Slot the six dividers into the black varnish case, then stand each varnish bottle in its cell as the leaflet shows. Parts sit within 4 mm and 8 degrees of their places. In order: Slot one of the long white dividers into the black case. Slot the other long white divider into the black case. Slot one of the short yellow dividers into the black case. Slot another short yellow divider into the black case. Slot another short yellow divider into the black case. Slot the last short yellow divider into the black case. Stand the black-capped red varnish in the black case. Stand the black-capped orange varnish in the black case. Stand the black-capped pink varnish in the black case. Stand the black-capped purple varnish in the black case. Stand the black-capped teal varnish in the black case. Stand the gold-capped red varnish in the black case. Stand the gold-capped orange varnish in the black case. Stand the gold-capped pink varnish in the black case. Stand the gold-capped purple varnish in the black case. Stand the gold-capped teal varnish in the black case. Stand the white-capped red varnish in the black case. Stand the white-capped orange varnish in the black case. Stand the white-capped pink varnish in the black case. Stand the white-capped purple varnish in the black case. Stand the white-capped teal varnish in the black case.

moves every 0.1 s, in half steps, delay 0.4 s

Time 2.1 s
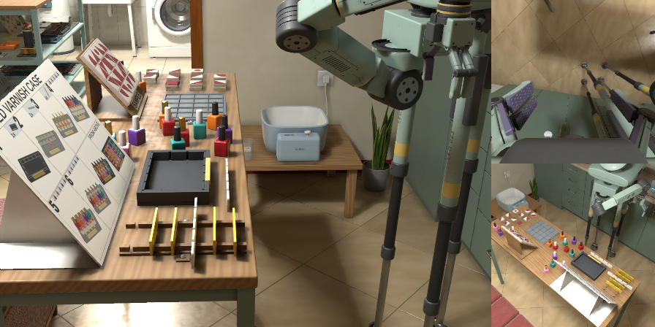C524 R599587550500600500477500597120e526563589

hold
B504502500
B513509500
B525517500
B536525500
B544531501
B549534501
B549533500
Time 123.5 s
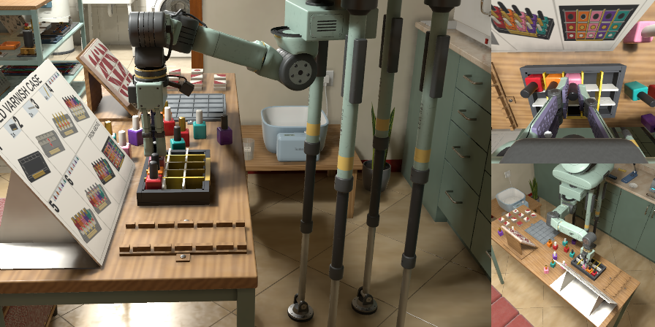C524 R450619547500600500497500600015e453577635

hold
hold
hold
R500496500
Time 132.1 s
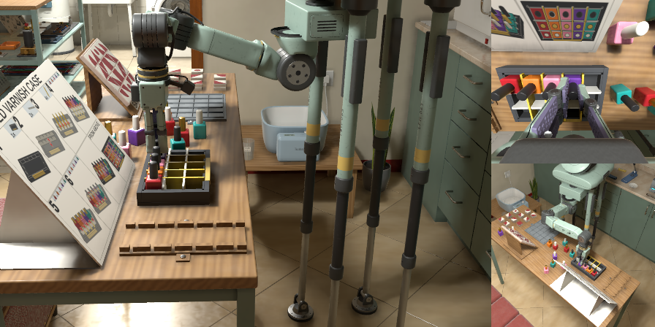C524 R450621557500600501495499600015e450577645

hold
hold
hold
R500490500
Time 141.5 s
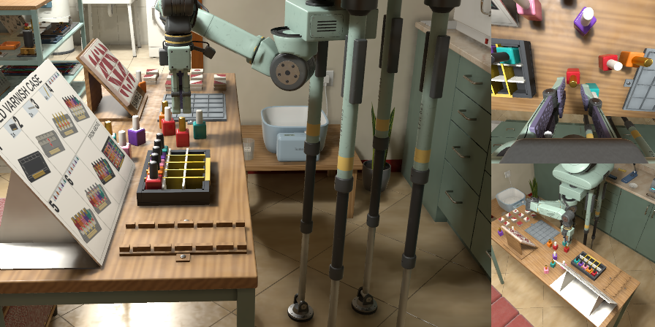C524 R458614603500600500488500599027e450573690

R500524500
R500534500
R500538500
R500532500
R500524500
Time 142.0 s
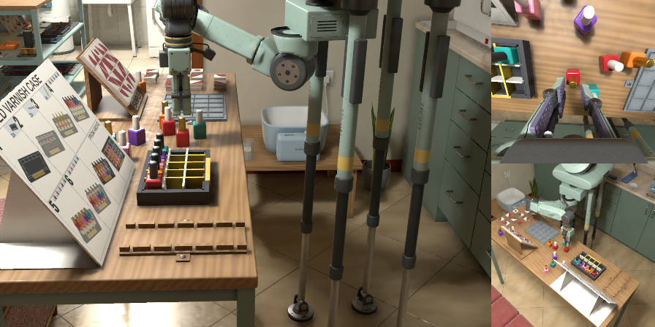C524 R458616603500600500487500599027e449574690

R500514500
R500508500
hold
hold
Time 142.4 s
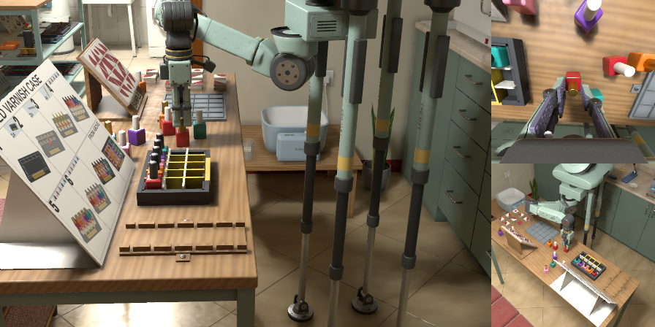C524 R458623603500600500487500599027e448577691

R500500500500500500480
hold
hold
hold
hold
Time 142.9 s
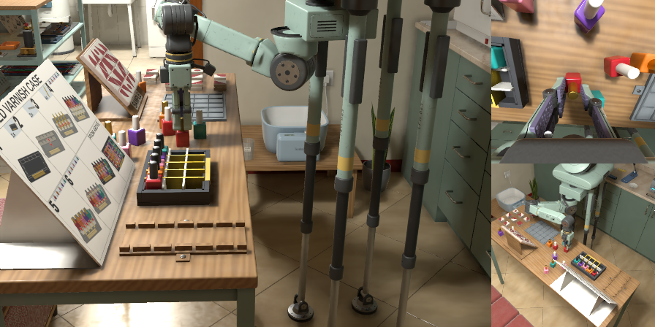C524 R458624603500600500487500599027e448578691

hold
hold
hold
R500496500
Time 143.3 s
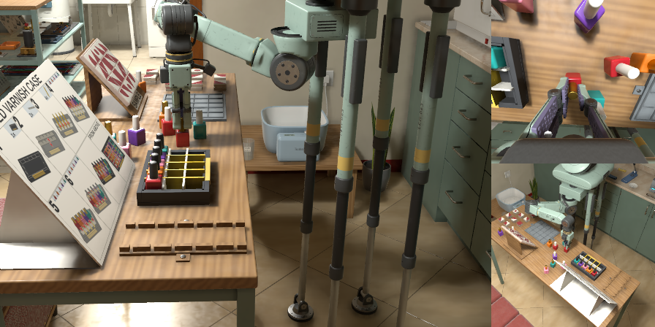C524 R458624603500600500487500599015e448578691

R500480500
R500460498
R500434496
R499416490
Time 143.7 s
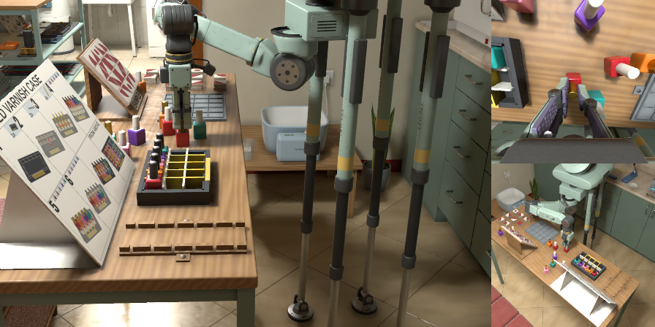C524 R458624603500600500487500599015e448578691

R502418466e514450459
R502428440500502500500e510452433
R503456416
R504478400500504502500
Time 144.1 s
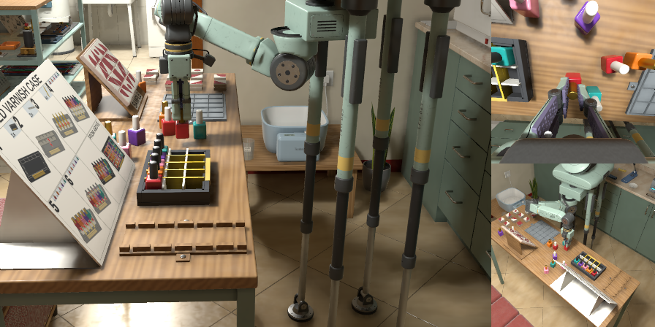C524 R458616602500600500487500599015e449575690

R505490391
R505494389498504502500
R505496387
R503496390498504502500
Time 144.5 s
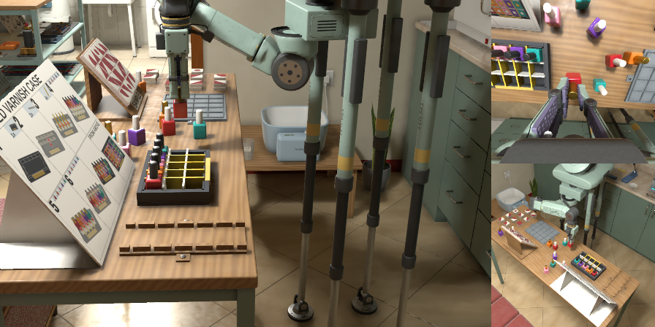C524 R459601591501600500488500599015e451566677

R503496392
R503496390498504502500
R505496389
R505496391498504502500
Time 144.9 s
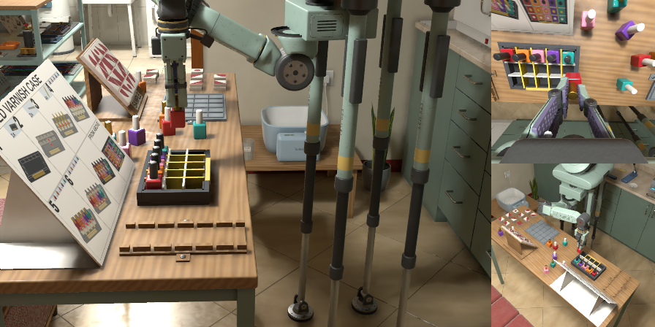C524 R460600568501600501491499600015e453564654

R504498404
R501500422498502502500
R501510448
R500520474
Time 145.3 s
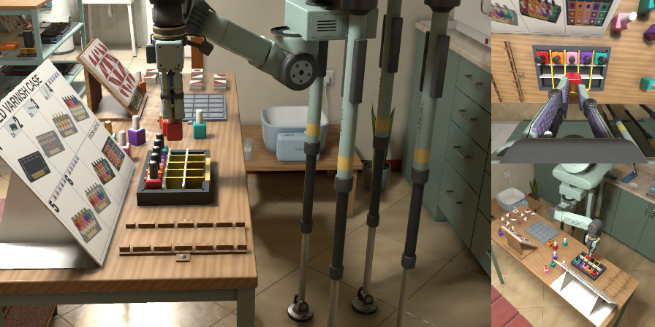C524 R461598545501600501493499600015e462566630

R497520490
R498514498
R498510500
R500506500
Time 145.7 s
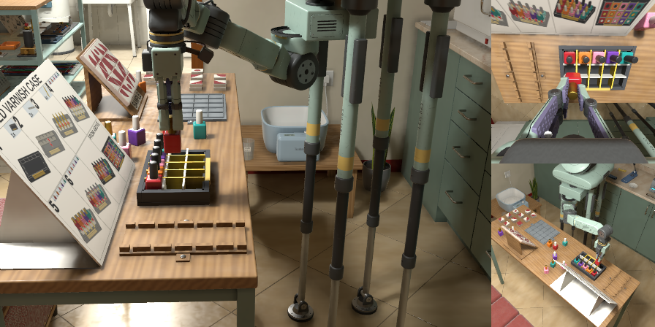C524 R462598529501600501495499600015e474569612

hold
hold
hold
R500516500
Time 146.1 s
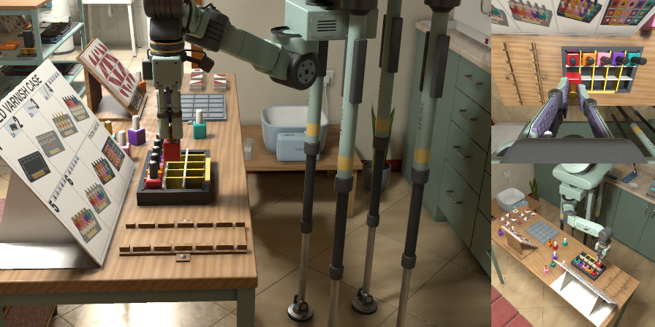C524 R461601527500600500495500600015e473570612

R500534500
R500550500498500498500
R500552502
R500544502
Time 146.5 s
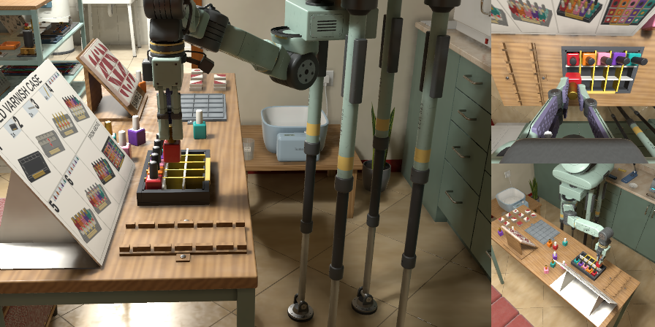C524 R461602527500600500495500600015e473570612

R500532500
R502528500
R500530502
R500530502
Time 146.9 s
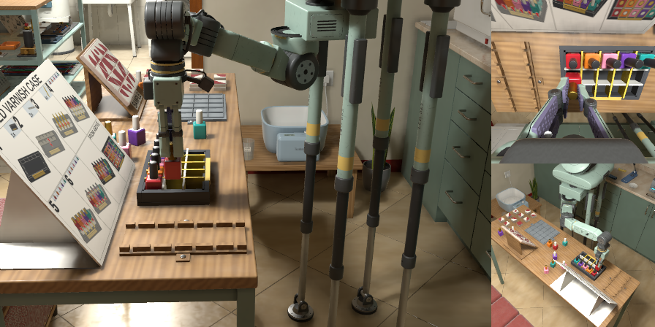C524 R461612528500600499495501600015e468574615

R500526500
R500516500
hold
hold
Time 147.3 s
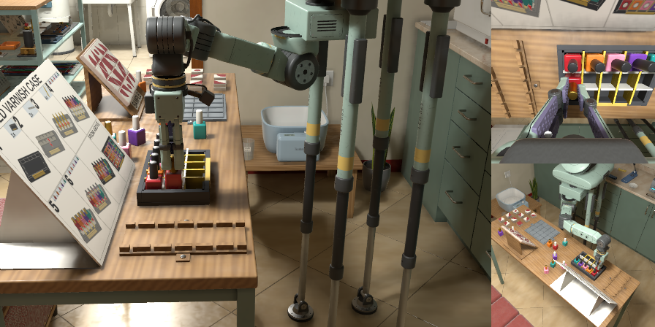C524 R461619528501600499495501600015e465577616

R500502500500500500512
hold
hold
hold
R500496500
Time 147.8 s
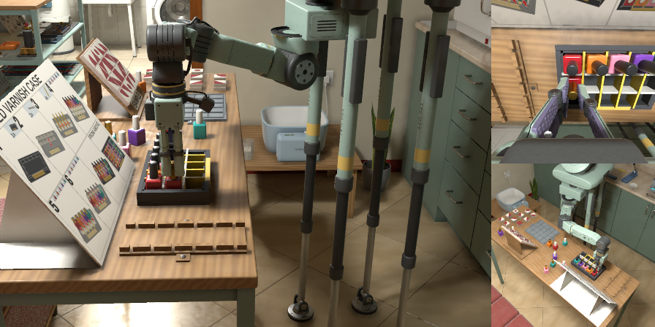C524 R462621528501600499495501600015e464578617

R500480500
R500462500
R500448504
R499448516
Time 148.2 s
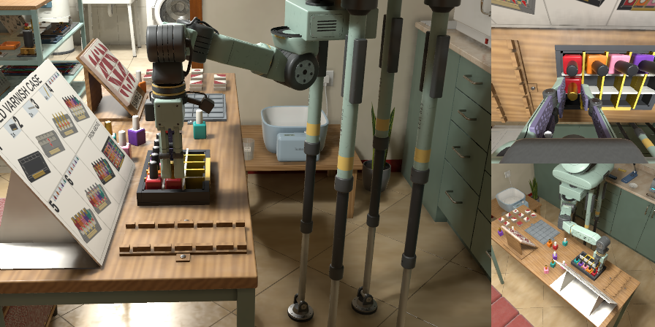C524 R461622528501600499495501600027e464578617

R492462541
R488484567e464476566
R483496587
R482498603502502500500
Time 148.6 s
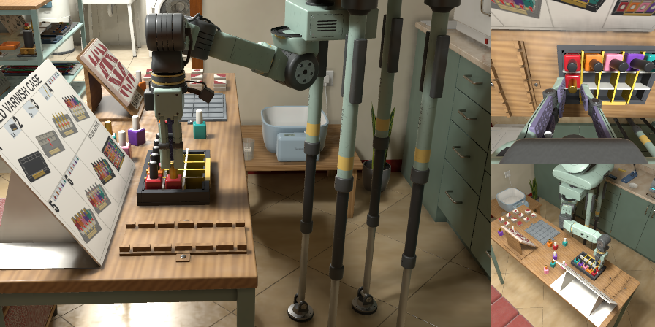C524 R461615528501600499495501600027e466575616

R481500609
R481500609
R482502607
R483502611502502498500
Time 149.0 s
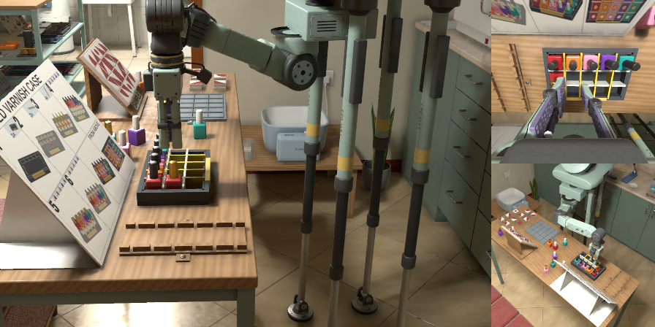C524 R459610540500600499495501600027e460571629

R482500607
R480500607
R481502609
R483502611502502500500
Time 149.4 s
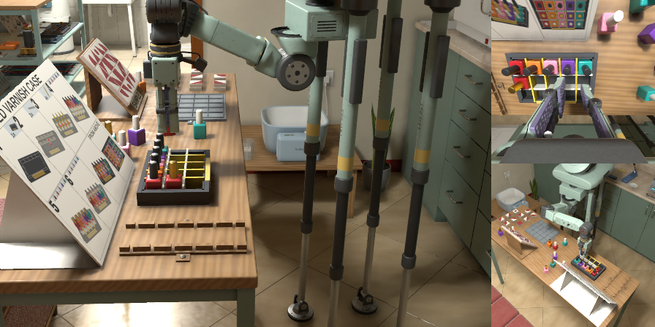C524 R455610563499600499495501600027e452568652

R483500609
R482500607
R481502609e522512603
R481502609502502498500
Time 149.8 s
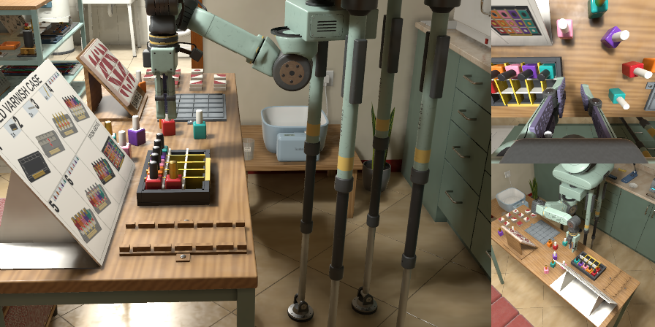C524 R452610586500600499496501600027e449569674

R482500607
R482500603
R485502587
R490504567
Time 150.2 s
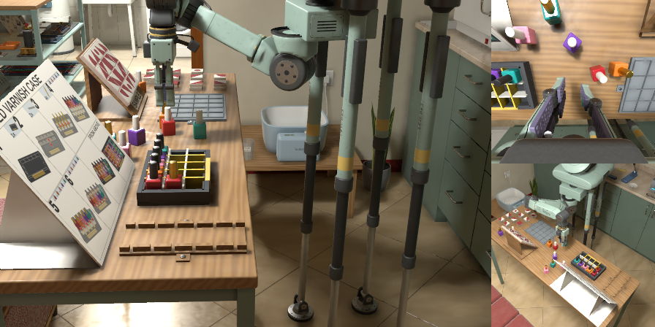C524 R448610609499600499497501600027e452571697

R492512539
R495518518
R498518506
R500512502
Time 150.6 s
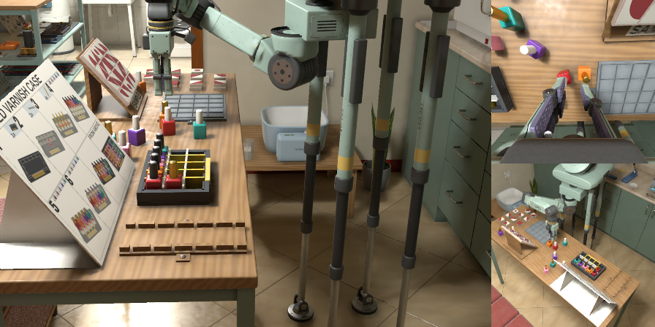C524 R444610630500600499498501600027e459576715

hold
hold
hold
R500512498500498500500e504494504
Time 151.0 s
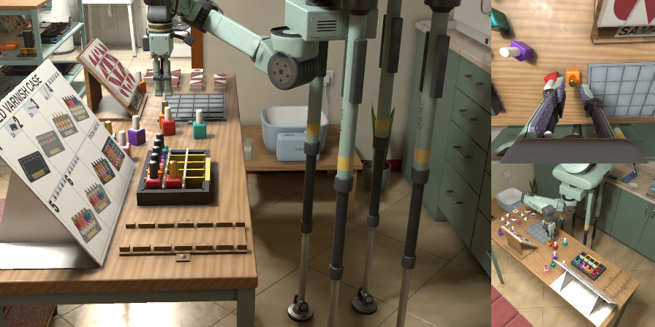C524 R443613635500600500498500600027e461579720

R500524498500496500500e508492507
R500534500e510490507
R500536500e509496509
R500532500
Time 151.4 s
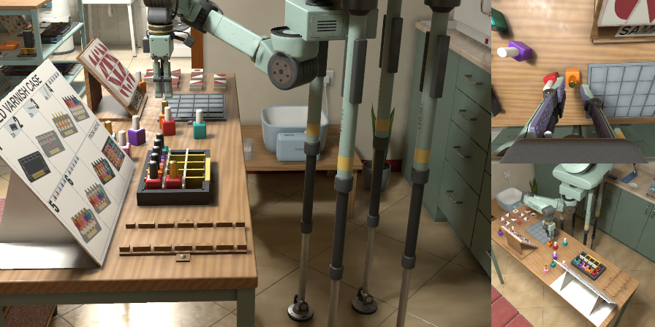C524 R443614635500600500498500600027e461580720

R500526500
R500514500
R500506500
hold
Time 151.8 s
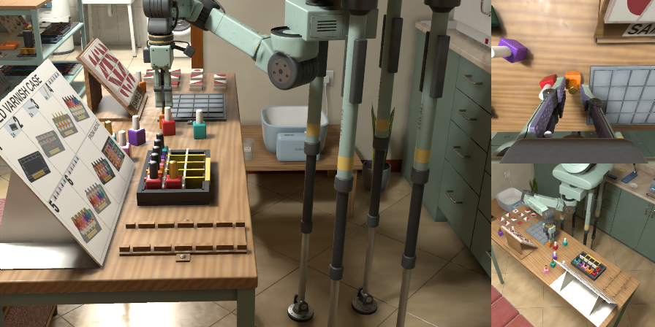C524 R443621635500600501496499600027e462578721

hold
R500500500500498500480
hold
hold
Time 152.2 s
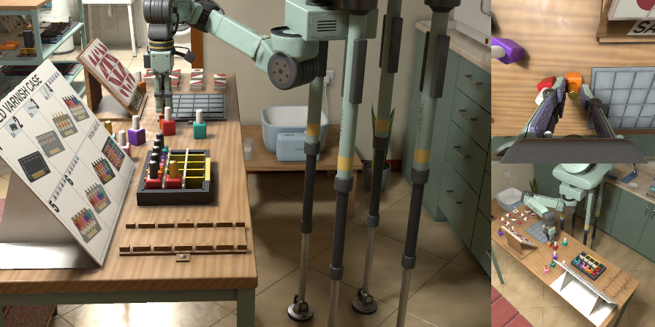C524 R443624635500600500496500600027e462580722

hold
hold
hold
hold
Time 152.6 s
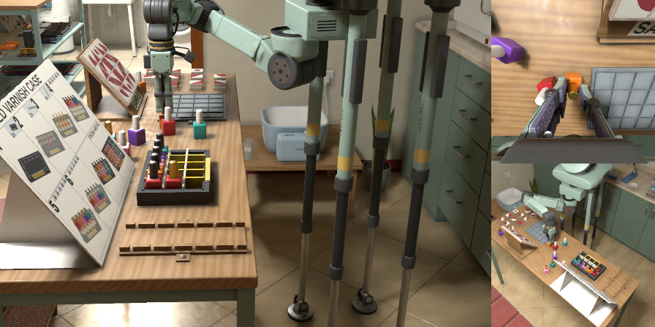C524 R443624635500600500495500600019e462580722

hold
R500496500
R500478500
R500456500
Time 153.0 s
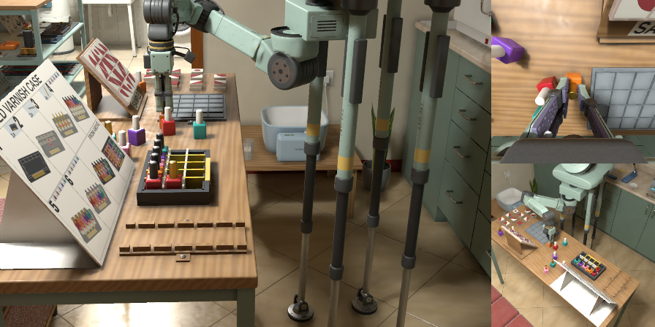C524 R443624635500600500495500600015e462580722

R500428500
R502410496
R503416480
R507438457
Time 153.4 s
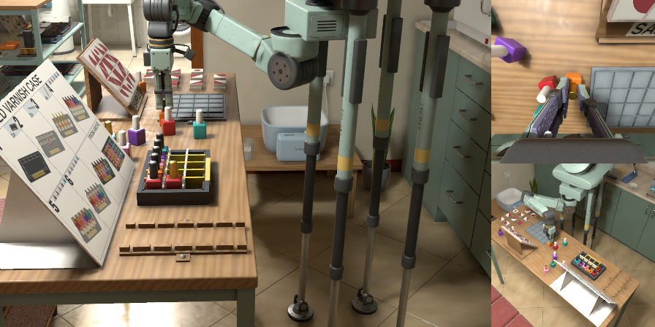C524 R443621635500600500495500600015e462579721

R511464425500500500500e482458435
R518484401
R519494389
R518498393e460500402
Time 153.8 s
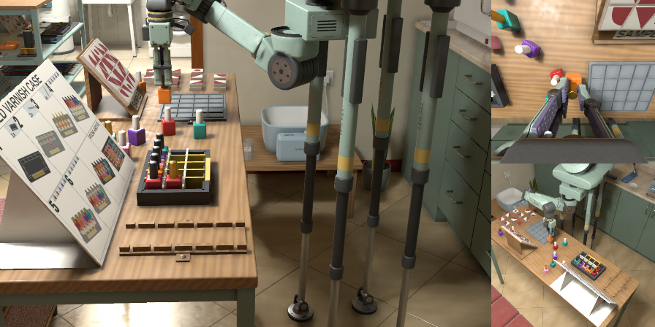C524 R444604632500600500495500600016e463572718

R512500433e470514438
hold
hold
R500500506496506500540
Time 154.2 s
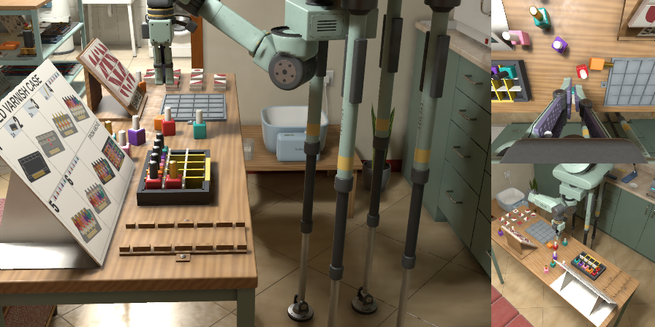C524 R448600612500600501495499600004e458564701

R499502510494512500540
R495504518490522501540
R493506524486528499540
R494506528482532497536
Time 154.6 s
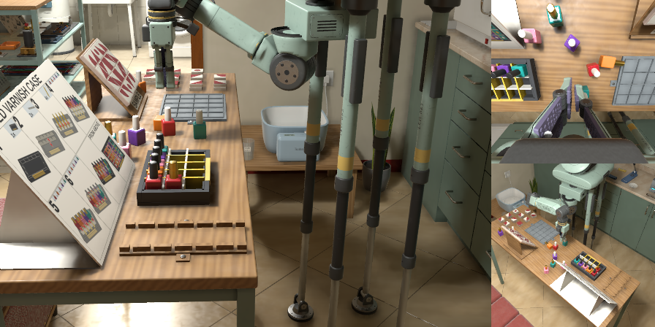C524 R449600606500600500496500600004e454565692

R494506532482534497500
R494504532482534497500
R494506530484532495500
R494506530482532493500
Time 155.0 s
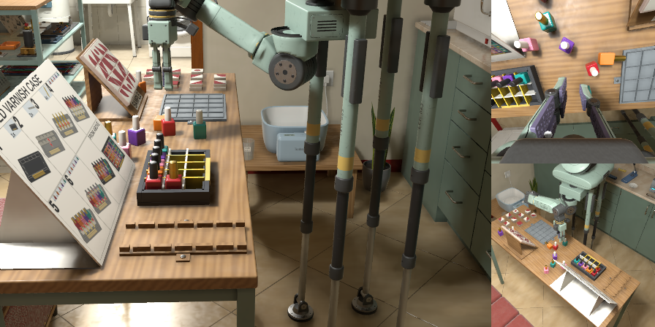C524 R448601610500600492513508599027e456567700

R494506530482532493500
R494506530482532493500
R494506528483532491500
R494506530483532489500
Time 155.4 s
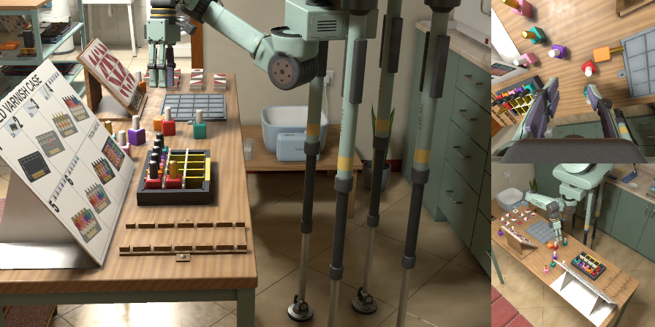C524 R446603617499598479536520591050e460571713

R494504530481532489500
R494504530481532487500
R494506530483530487500
R492506531483530485500
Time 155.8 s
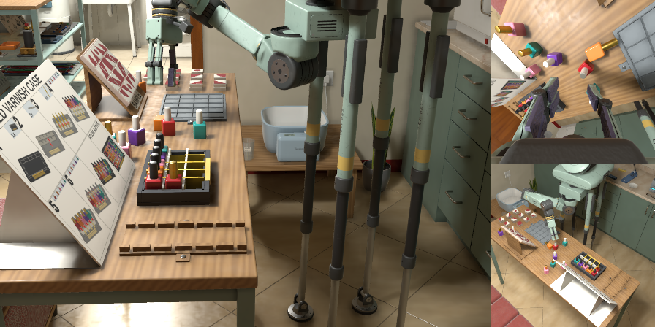C524 R445604623498594466558529576050e466577725

R494506530481528485500e541530542
R494506530481528485500
R494506530481528483500
R494504530481528481500
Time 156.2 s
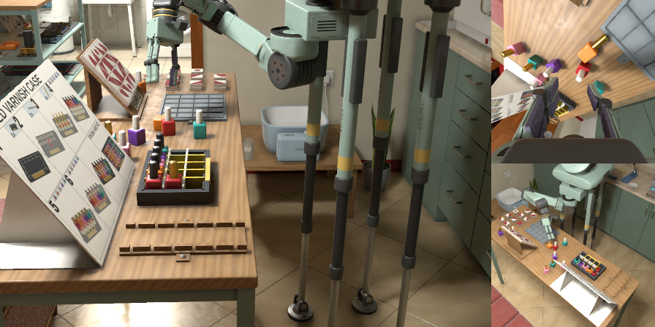C524 R444605630497589455576532556050e473583735

R494506530481528481500
R494510528483524483500
R495514522483522483500
R497524518485522481500
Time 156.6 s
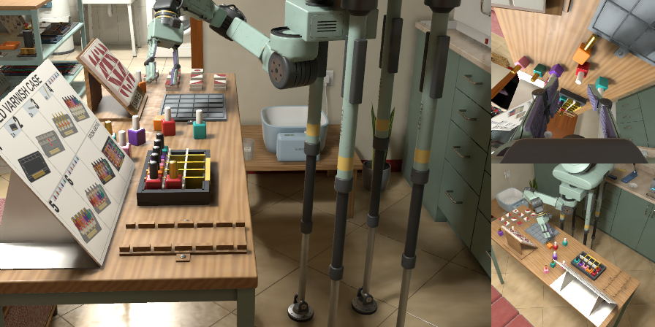C524 R442606636496582443590528534050e482590744

R499530510487520483500
R498536506487516485500
R498540502487514487500
R498542502489514487500
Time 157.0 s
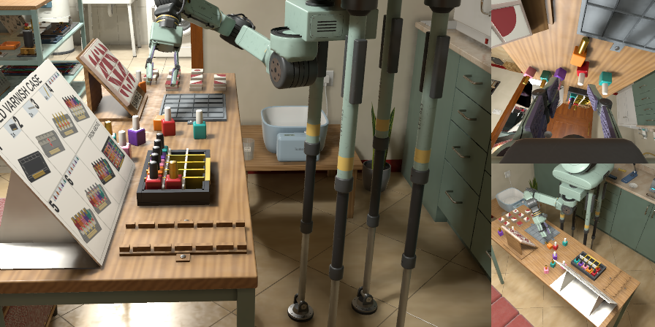C524 R441609642495574433597519514050e490599750

R500542500491512487500
R502536500491510489500
R500528500494508492500
R500520500496506496500
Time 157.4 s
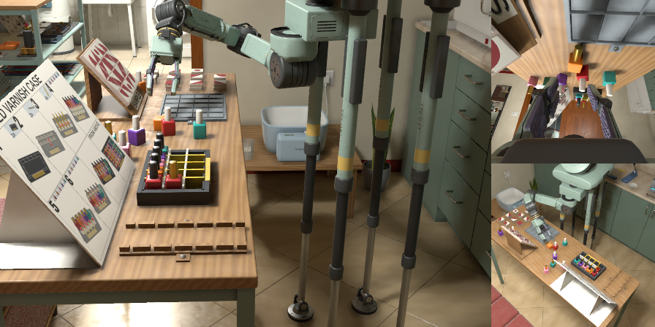C524 R441616643495568427600508501050e495607753

R500510500
R500504500
R500502500
hold
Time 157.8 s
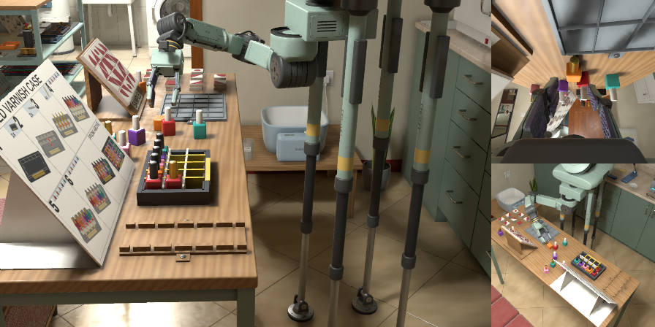C524 R441624643495565424600501494050e499614754

hold
R499512490
R501524480500502498500
R500532472
R498532472
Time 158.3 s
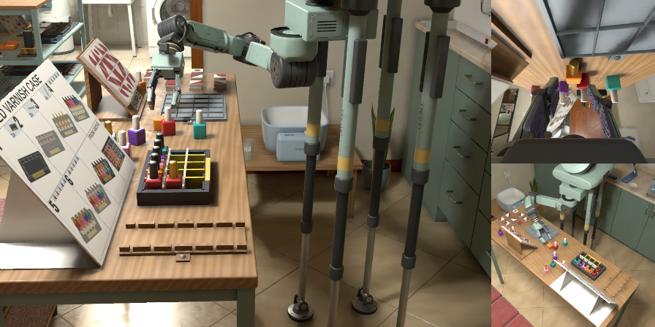C524 R441625643494564423600500493050e500615755

R499528476
R499522482
R499512490
hold
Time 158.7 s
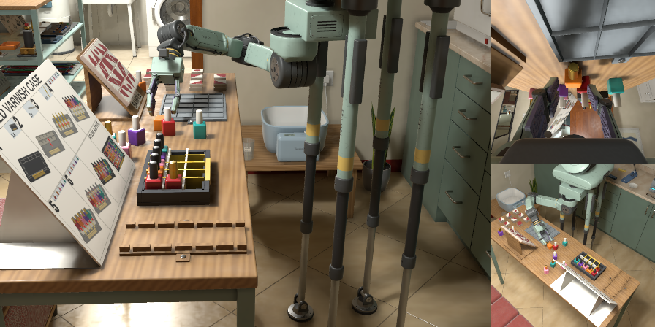C524 R441629639494564423600500492050e498616754

hold
R500500500500500500471
hold
R500500500
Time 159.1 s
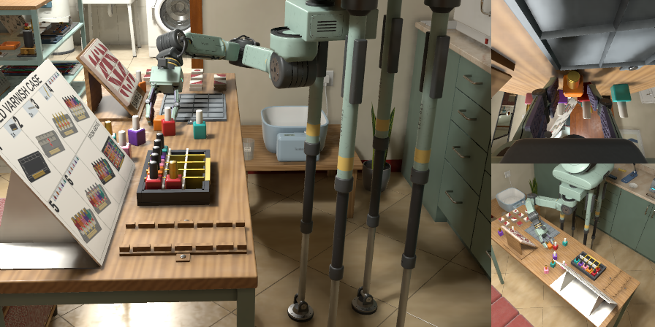C524 R441633635494564423600500492050e495617753

hold
hold
hold
hold
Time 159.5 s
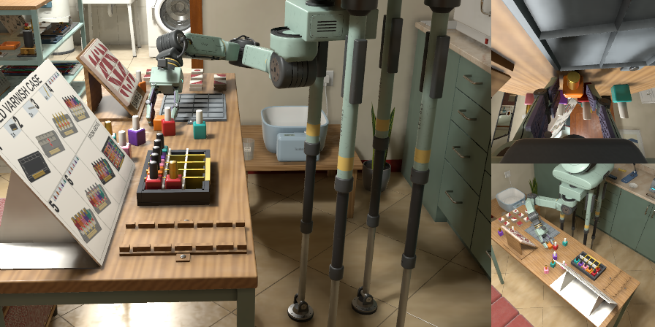C524 R441634635494564423600500492044e495617753

hold
R500496500
R500480500
R500460500
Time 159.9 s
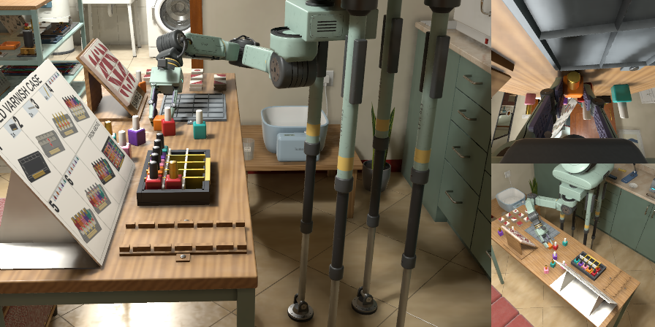C524 R441634635494564423600500492032e495617753

R500436500
R500420500
R502414498502500502500
R502424496502498506500e488446493
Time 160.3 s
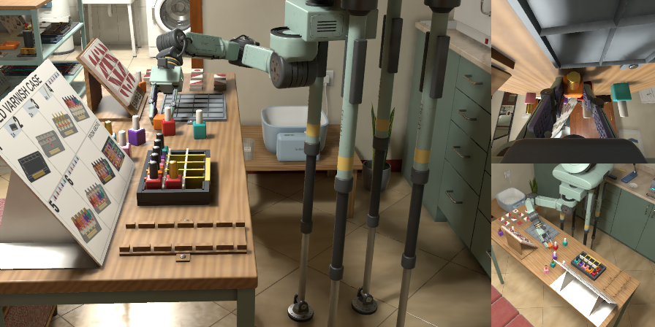C524 R441632635494564423600500492032e495617753

R503444490505494512500
R505466486509490517500
R509486479511488523500
R511496475516486529500
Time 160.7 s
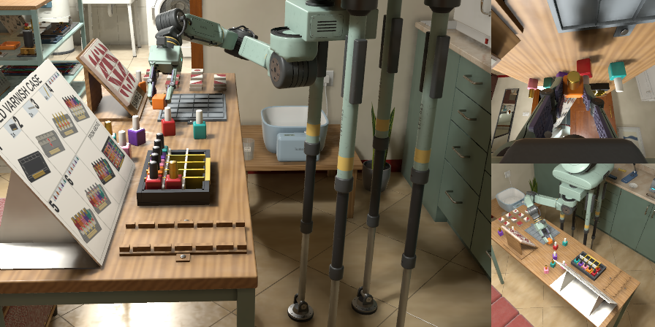C524 R441617635494565424600500492032e492608752

R511500475516484531500
R511502475518484529500
R511500475518484527500
R511500475518484527500
